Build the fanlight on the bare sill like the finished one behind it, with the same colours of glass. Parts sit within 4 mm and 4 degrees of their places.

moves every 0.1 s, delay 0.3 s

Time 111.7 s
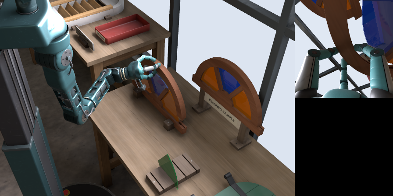C543 R511757591584508554450551570040t500477649i533519652m479512650e425761513

R500509499t502507497i462481479m524501490
R500510499t502507497i462481479m524501490
R500509499t502506498i462481480m524501491
R500506500t502506498i462481480m524501491
R500502500t502506497i462481479m524501490
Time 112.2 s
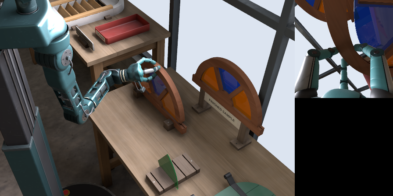C543 R511762591585511552450551570040t500477649i533519652m479512650e425761513

Rt502507497i462481479m524501490
Rt502507497i462481479m524501490
Rt502506497i462481479m524501490
Rt502506497i462481479m524501490
R499501499t502506498i462481479m524501490
R499505499t502507498i462481479m524501490
R499507499t502507498i462481479m524501490
R500507500t502507497i462481479m524501490
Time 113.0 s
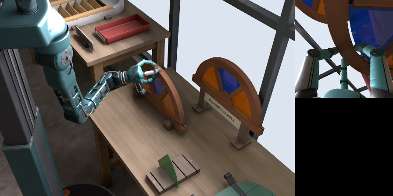C543 R511764591585511552450551570040t500477649i533519652m479512650e425761513

R500506500t502506497i462481479m524501490
Rt502507497i462481479m524501490
R500504499t502507497i462481479m524501490
Rt502507497i462481479m524501490
Rt502507497i462481479m524501490
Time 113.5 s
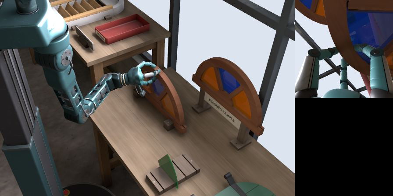C543 R511767590585510552451551571040t500477650i532519651m478512650e425761514

Rt502507498i463481480m524501490
Rt502507498i463481480m524501490
Rt500496505i505503500m494503500
Rt500497505i512507500m492505499
Rt500497505i513507501
Rt500498503i513508500m494504500
Rt500500499i504502500m501500501
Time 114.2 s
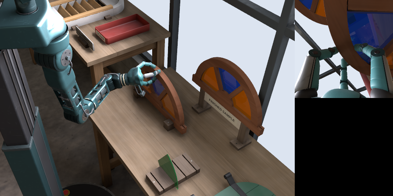C543 R511767590585510552451551571044t500475652i534520652m478513650e425761514

Rt500502496i498499499m504498500
Rt500499496m504497500
Rt500500496i496498500
Rt500503495
Rt500507496m502499500
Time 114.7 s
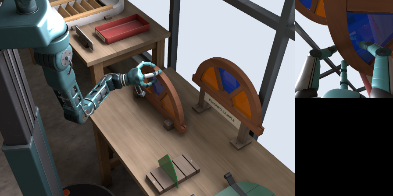C543 R511768590585511552451551570057t500472654i545526652m473516650e425761514

Rt500509498m503498501
Rt500510501m504498501
Rt500508503m504498501
R497500499t500502501m501499500
R492498496t500498497m498501499
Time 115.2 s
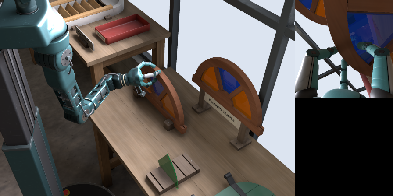C543 R511768590585510552451551570052t500475649i542524652m475514650e425761514

R484494491t500496496i501501500m497502499
R475490485t500496498i502501500m496502500
R469487481500500500500t500488501i505503500m491505501
R467486480t500481503i509505501m486508502
R472487483t500477503i513507501m482510502
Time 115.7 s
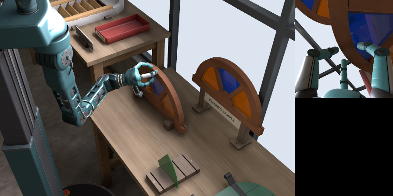C543 R506766587585511552450551570052t500475650i542524652m475514650e423762510

R480491487t500483501i509505500m486508501
R488495493t500490500i504502500m491505500
Ri499499500
Ri497498500m498501500
Ri496498500
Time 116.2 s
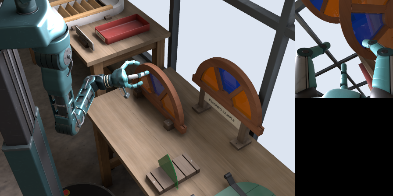C543 R493760579585511552450551570090t500451653i554531653m458524653e418762498

Ri496498500
Ri496498500
Ri496498500
Ri496498500
R500500501
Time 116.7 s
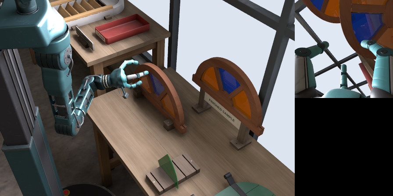C543 R492760579585511552450551570093t500447652i551529652m454526652e418762497

hold
hold
hold
hold
hold
hold
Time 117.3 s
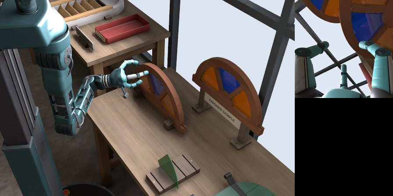C543 R492760579585511552450551570090t500447652i546527652m454526652e418762497

hold
hold
hold
hold
hold
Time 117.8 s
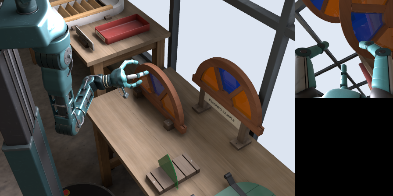C543 R492760579585511552450551570090t500447652i546527652m454526652e418762497

done
